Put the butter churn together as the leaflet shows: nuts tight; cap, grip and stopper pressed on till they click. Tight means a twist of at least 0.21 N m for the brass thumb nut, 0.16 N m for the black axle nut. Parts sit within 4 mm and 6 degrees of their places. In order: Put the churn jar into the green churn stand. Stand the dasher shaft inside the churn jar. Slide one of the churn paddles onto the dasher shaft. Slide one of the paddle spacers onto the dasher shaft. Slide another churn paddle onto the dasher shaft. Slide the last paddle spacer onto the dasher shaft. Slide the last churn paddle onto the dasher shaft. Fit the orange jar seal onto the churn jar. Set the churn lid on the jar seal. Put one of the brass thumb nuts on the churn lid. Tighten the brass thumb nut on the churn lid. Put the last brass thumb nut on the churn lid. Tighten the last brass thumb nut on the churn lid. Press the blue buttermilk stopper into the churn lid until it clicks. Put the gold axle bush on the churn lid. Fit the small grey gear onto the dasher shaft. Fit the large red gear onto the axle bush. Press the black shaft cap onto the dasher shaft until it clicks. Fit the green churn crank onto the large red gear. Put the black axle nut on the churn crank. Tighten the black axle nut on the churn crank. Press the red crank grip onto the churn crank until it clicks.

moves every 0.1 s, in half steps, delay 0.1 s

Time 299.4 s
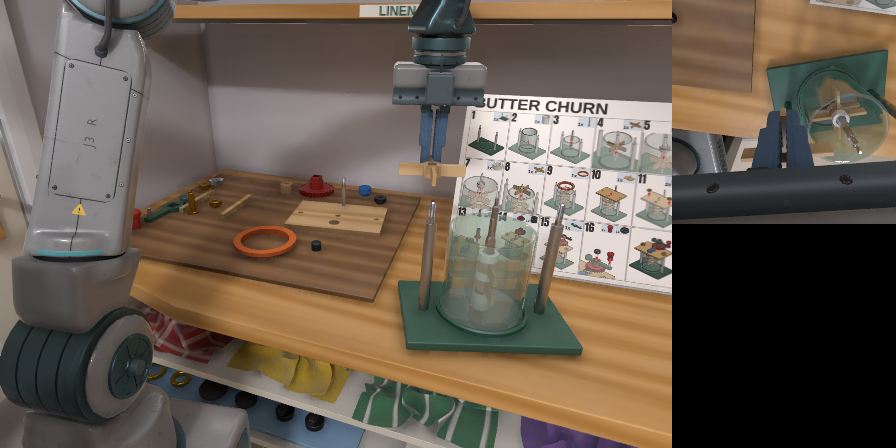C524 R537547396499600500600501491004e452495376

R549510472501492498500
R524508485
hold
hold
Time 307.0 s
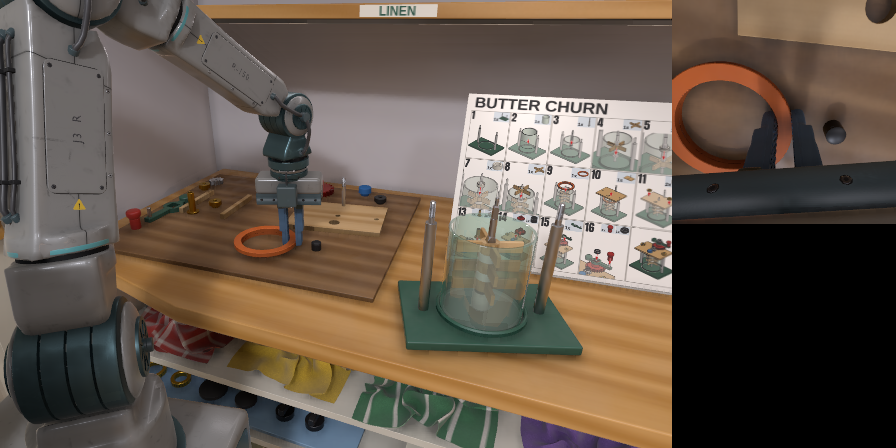C524 R477595435500600500600500496013e429492375

R500468500
R500468500
R500478500
hold
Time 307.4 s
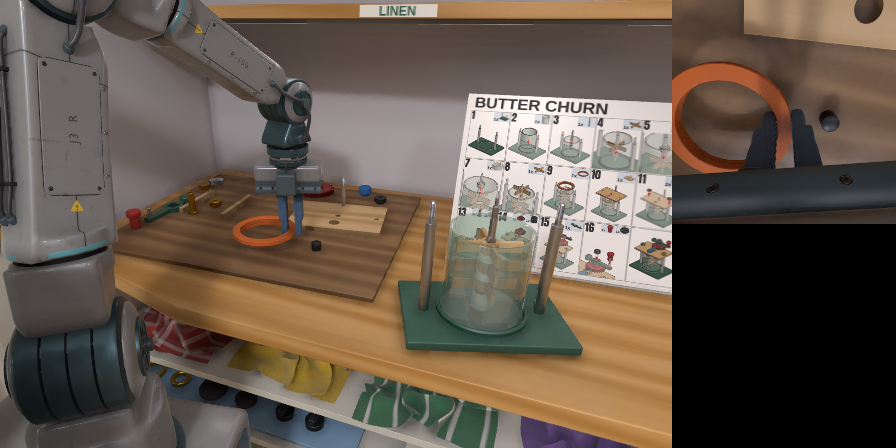C524 R477589434500600500600500496013e429491372

R500498500
hold
hold
R518486491500496500500
R538472481500492500500e507498492
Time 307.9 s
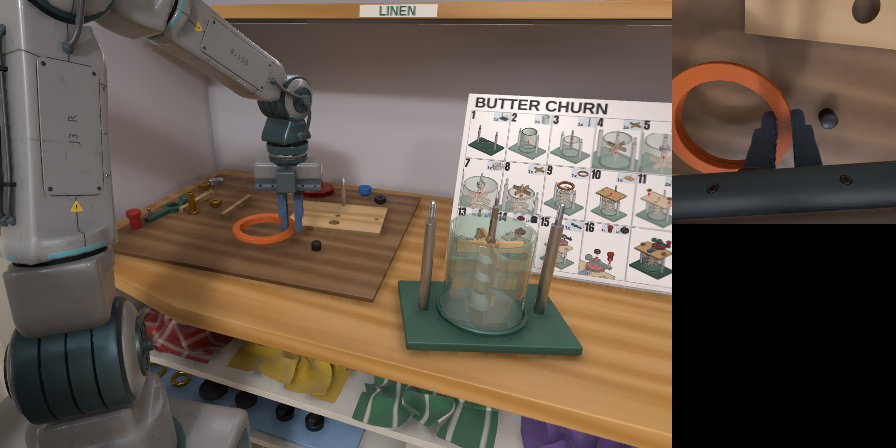C524 R478588434500600500600500497013e430491371

R553462473500490500500
R554460471500490500500
R556458470500490500500
R559458469500488500500
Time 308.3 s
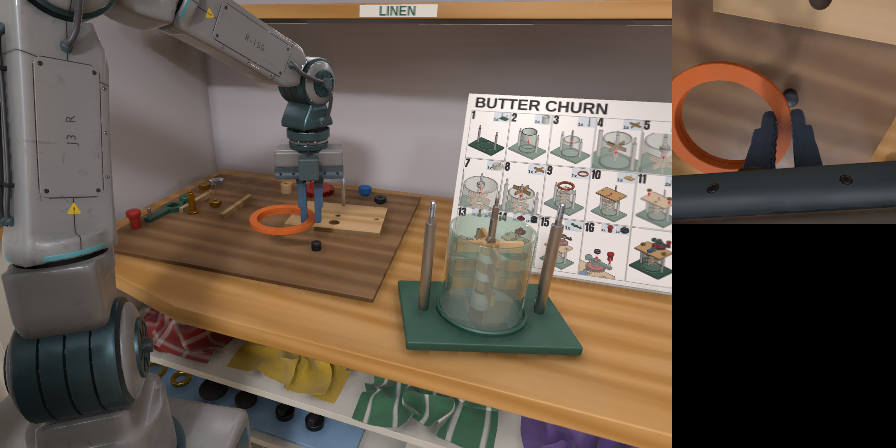C524 R489580428500600500600500504013e432490368

R556458470498488499500
R556458472498488499500
R554458471500488500500
R554456471500488500500
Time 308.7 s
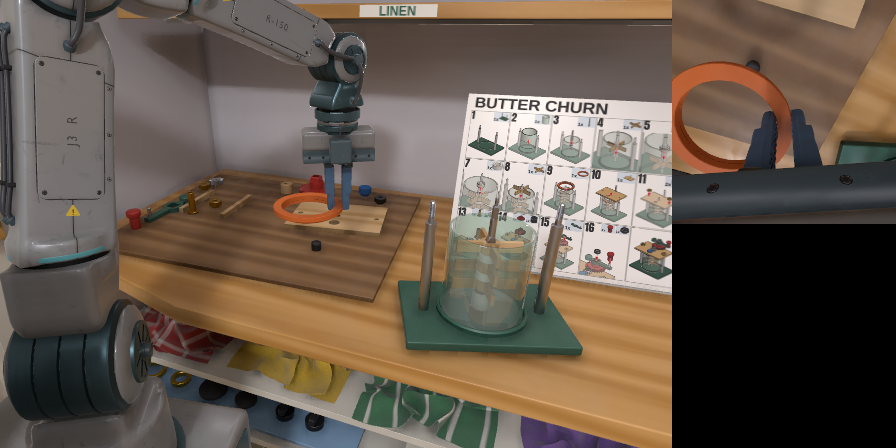C524 R501571422500600500599500513013e435490367

R554456469500490500500
R554456471500490500500
R554454471500488500500
R552454469500488500500
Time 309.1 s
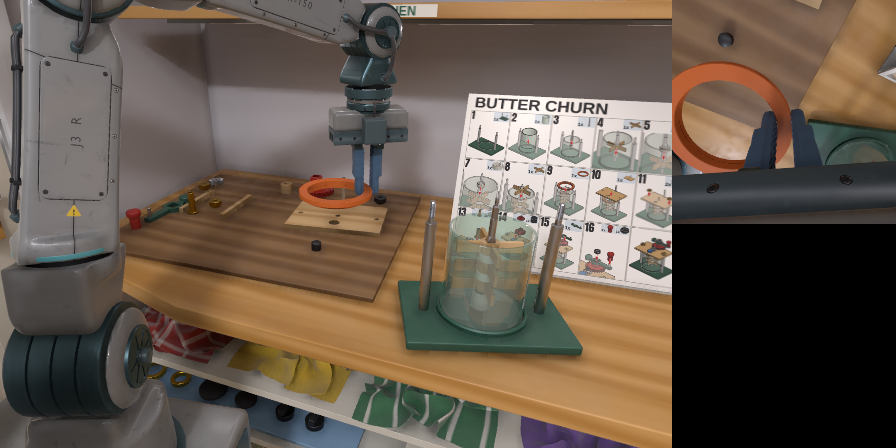C524 R513561416500600500597500522013e439491369

R552454469498488499500
R552454471498488499500
R552456471499488502500
R552456469499490502500
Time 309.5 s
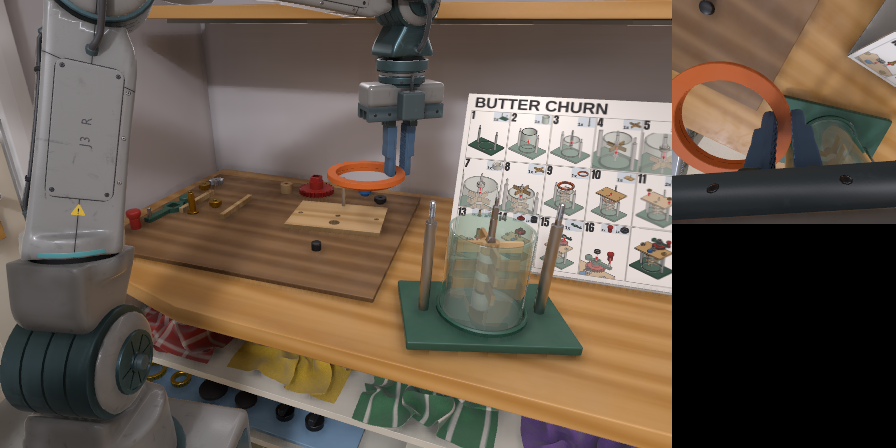C524 R523552410500600500596500529013e443492372

R555456467500490500500e532514525
R554458469501488498500e534514524
R555460467500488500500
R555462466500488500500
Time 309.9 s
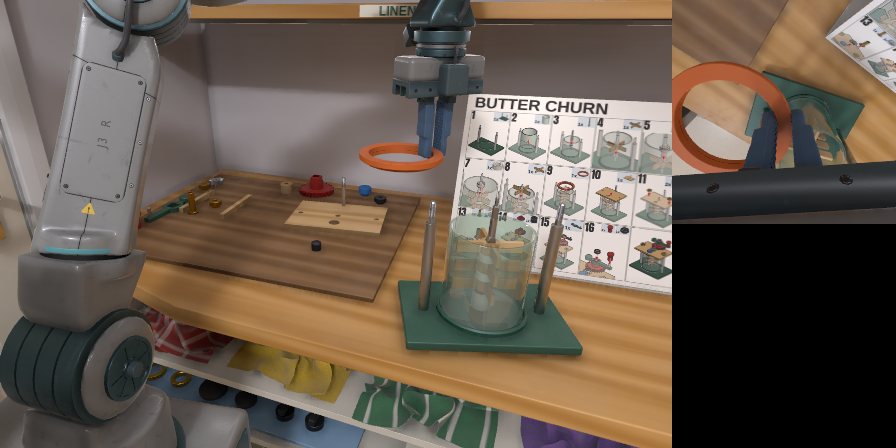C524 R534544404500600500593500537013e451495377

R557466466500488500500
R558470464500490500500
R561480463500490500500
R563490462500488500500
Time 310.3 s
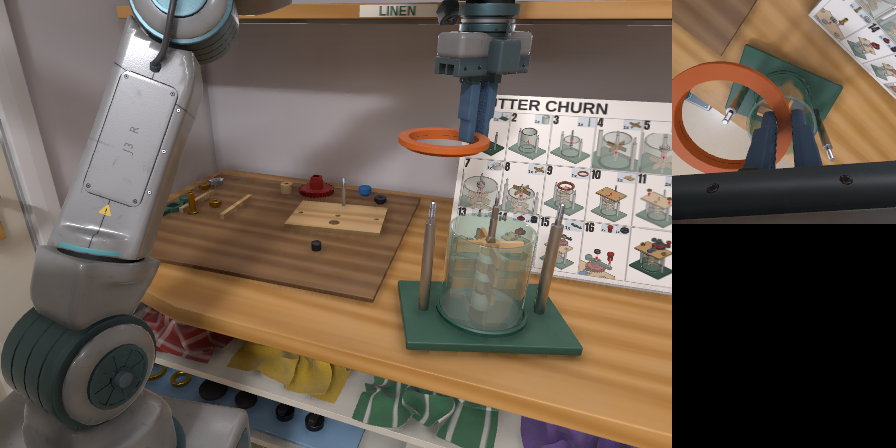C524 R548537395500600500589500545013e463500379

R561508461500488500500
R555526466500488500500
R540546475500492500500
R523562487499494497500e505508510
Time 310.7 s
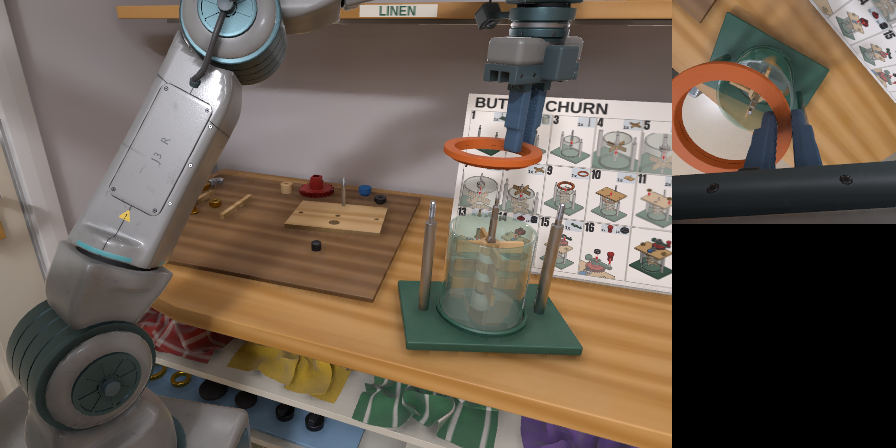C524 R558544389499600500586501552013e473504378

R508572494e491502514
R501574498500498500500e487500513
R501564498
R500550500500500500500
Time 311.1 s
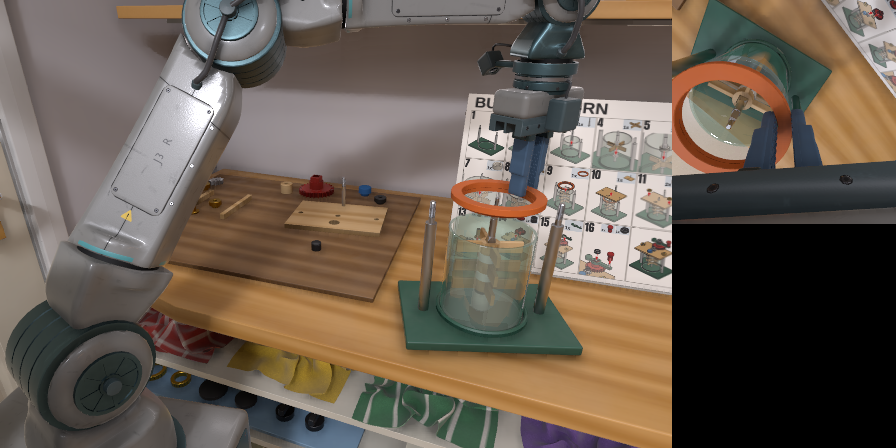C524 R559558388499600500585500553013e471505381

R499528502
hold
hold
hold
hold
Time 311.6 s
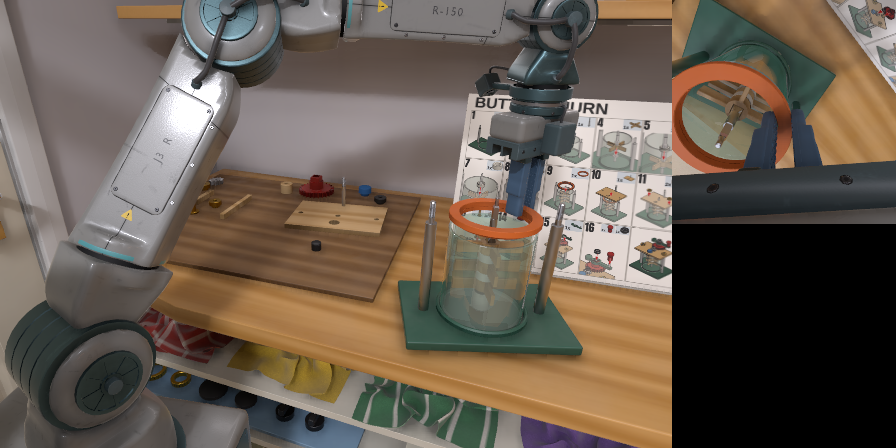C524 R559560389500600500585500553013e471505381

R499508497
R499516497
R498518499
R500514500
R500508500
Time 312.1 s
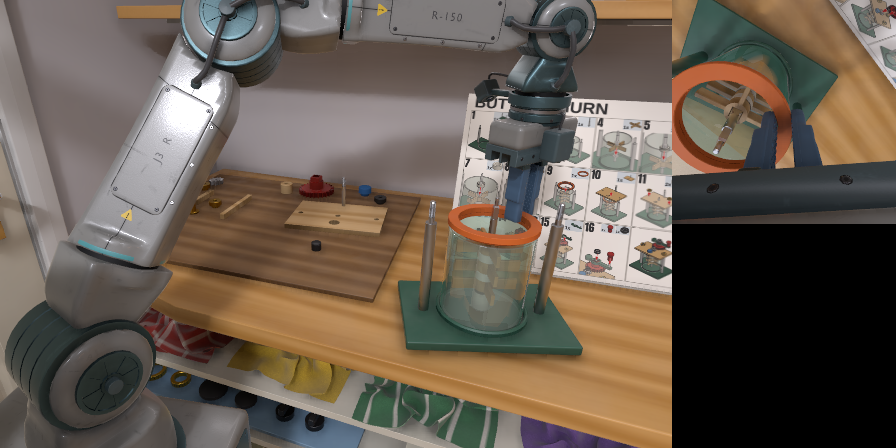C524 R558563388500600500585500553013e471505381

hold
hold
R500502500498500499515
R500502500498500499508
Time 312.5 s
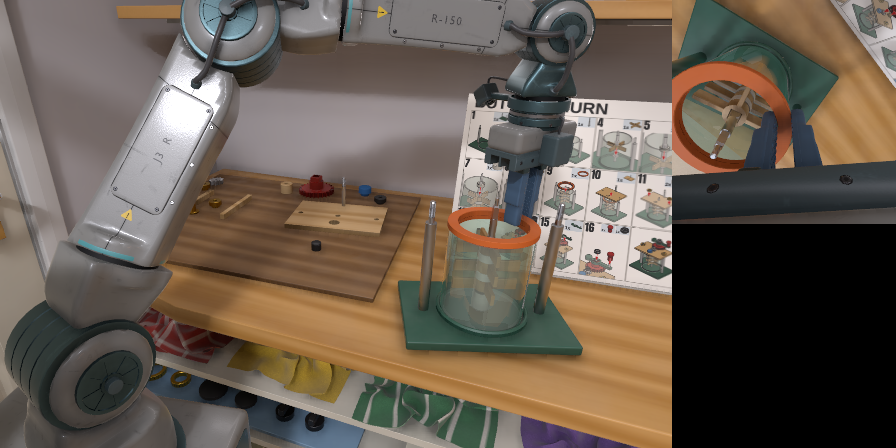C524 R558564388500600500585500553014e471505381

hold
hold
R500486500
R500460500
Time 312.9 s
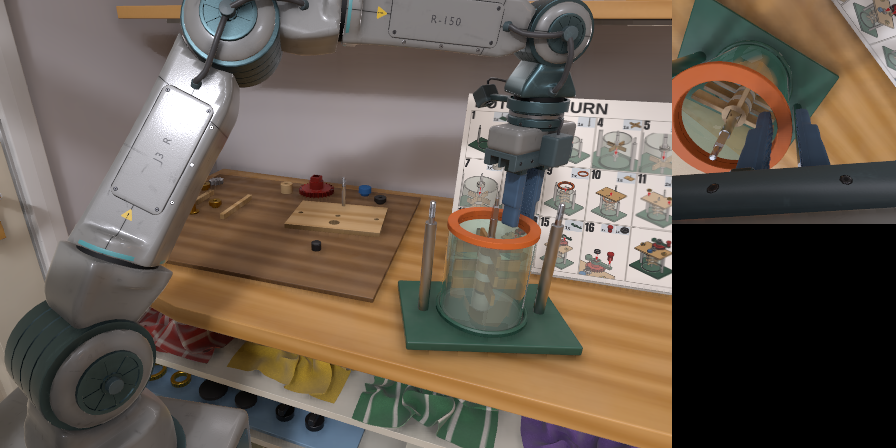C524 R558563389500600499585500553021e471505381

R488442511500504500505
R467440529502512501500
R447458546500518500500
R434486554500520500500e441478508
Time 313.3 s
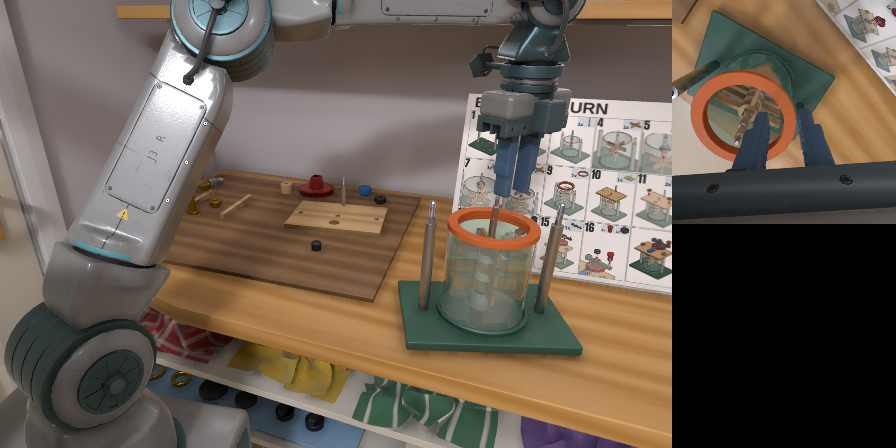C524 R553552394500600500589500547026e466502380

R429514557500518500500e436480509
R432534553500518500500e439482505
R437546551500520500500
R440554550500520500500
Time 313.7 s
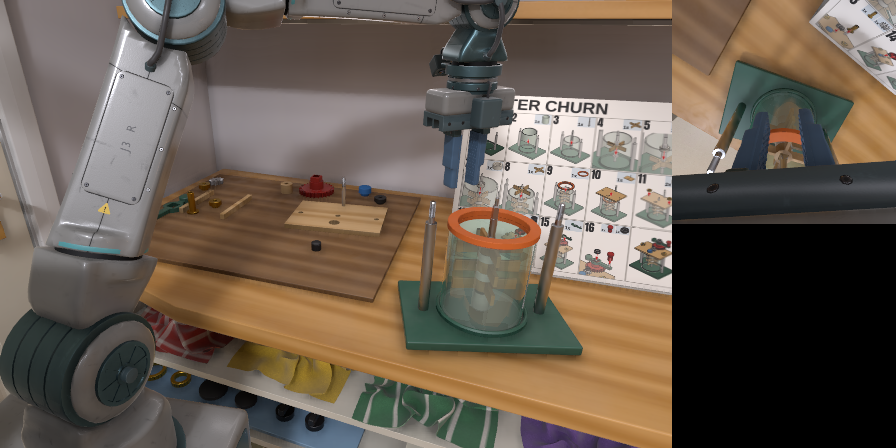C524 R537560406500600500595500532026e454498382

R443558551500518500500
R445558552500518500500
R448558555502520501500
R448556557502520501500
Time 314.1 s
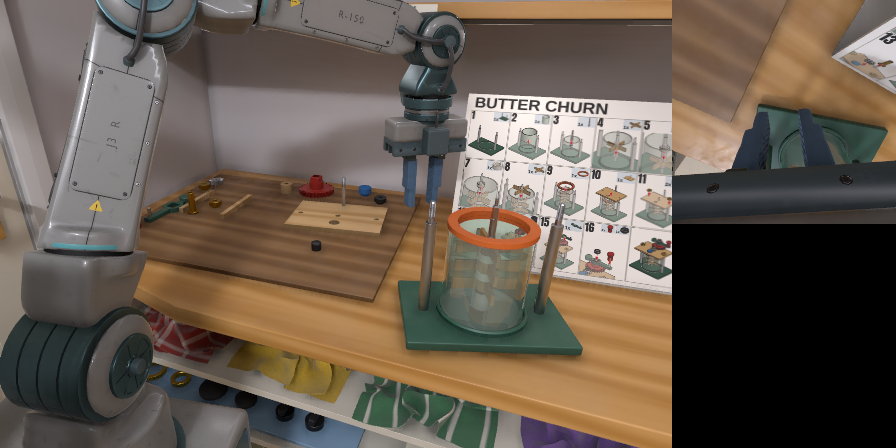C524 R527570415500600500598500521026e446497383

R449554559500518500500e473510531
R452550564500518500500
R452546569500518500500
R455540572502520501500
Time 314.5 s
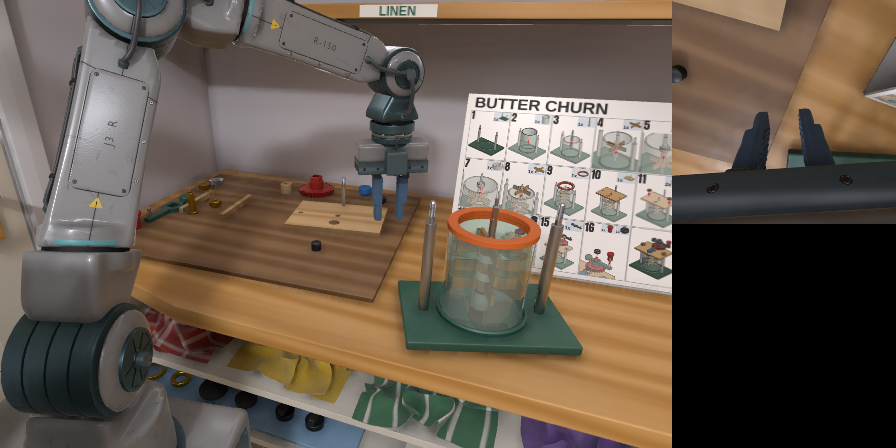C524 R517581428500600500600500507026e441500390

R456534576500520500500
R456528582500518500500
R457520585500518500500
R460514584502520501500e479532546
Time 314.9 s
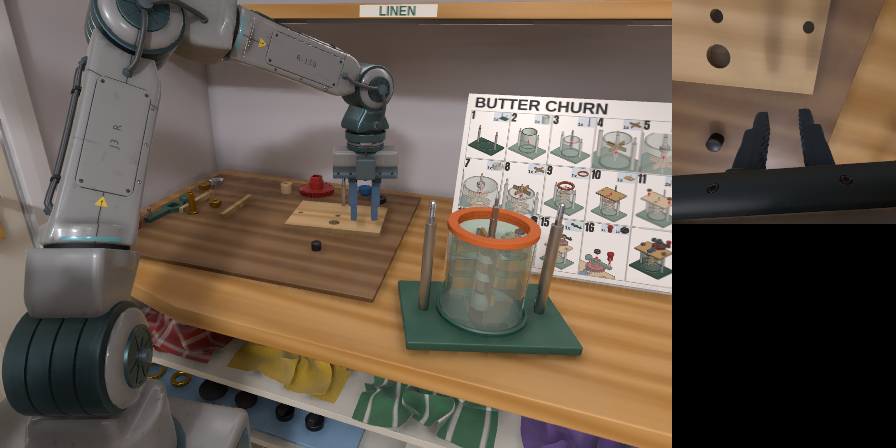C524 R507587447500600499600500492026e437504398

R463508587502520501500
R464502585500518500500
R469496576500516500500
R476496560500512500500
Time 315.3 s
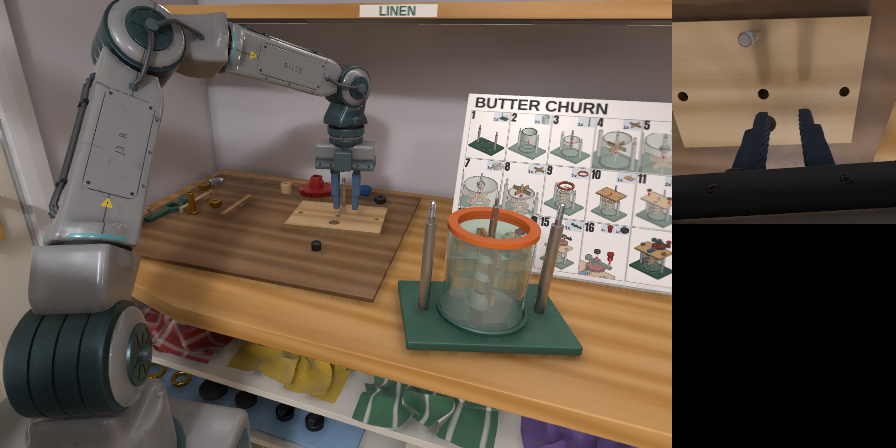C524 R500587462500600499598500480026e434511407

R486496537502508501500
R494498517
hold
hold
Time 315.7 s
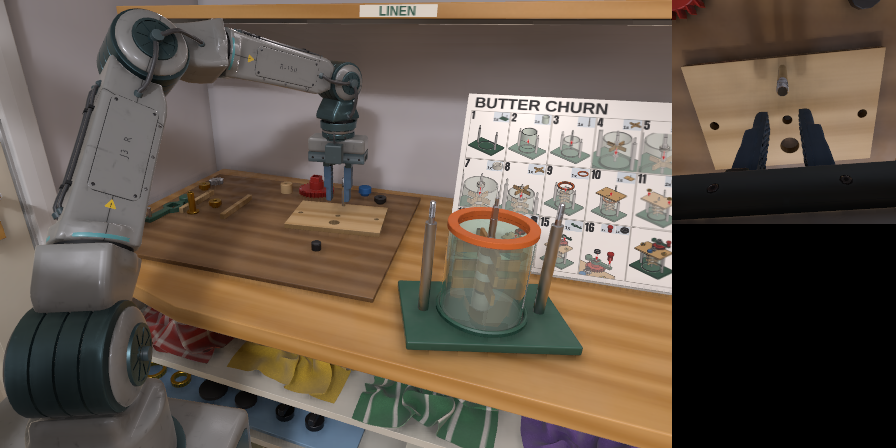C524 R498587467500600500597500477026e434513409

hold
R506508515501500498500
R512516529
R513524538
R510524535
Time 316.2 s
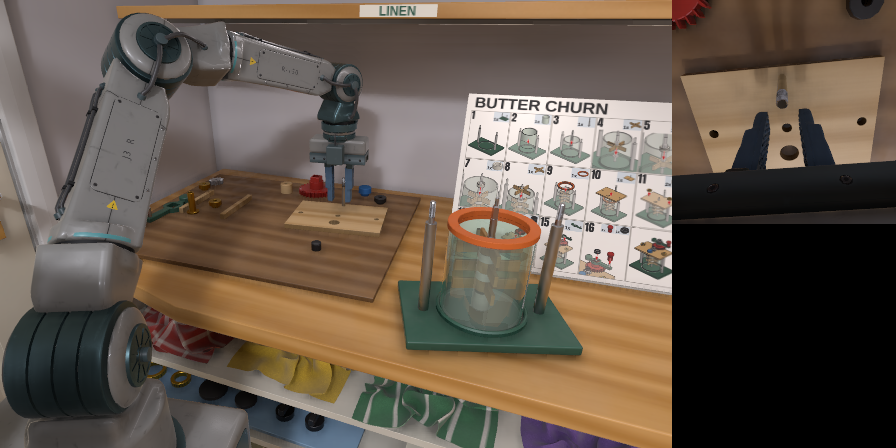C524 R500589471500600500597500477026e436517413

R506520527
R504516520
R503508511
hold
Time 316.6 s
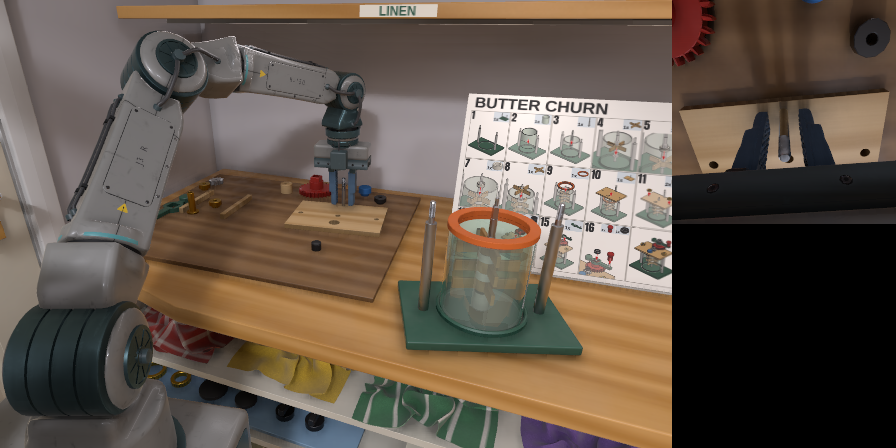C524 R501593476500600500597500477026e438521416

hold
R500500500500500500474
hold
hold
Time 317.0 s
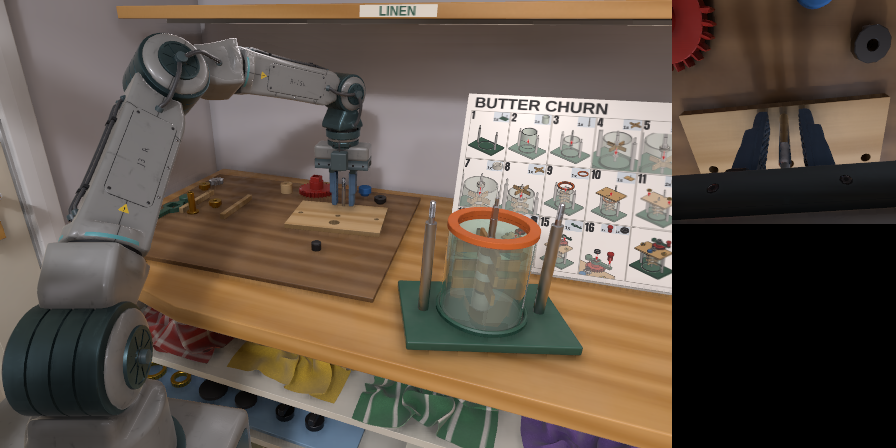C524 R501593476500600500597500477008e438521416

hold
R500496500e494504504
R500484500
R500472500
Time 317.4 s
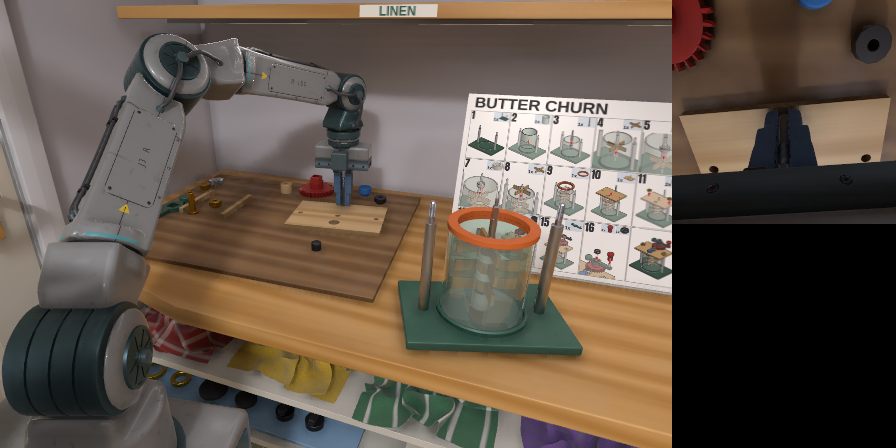C524 R501593476500600500597500477008e437521416

R501466498
R501470498
R500482500
hold
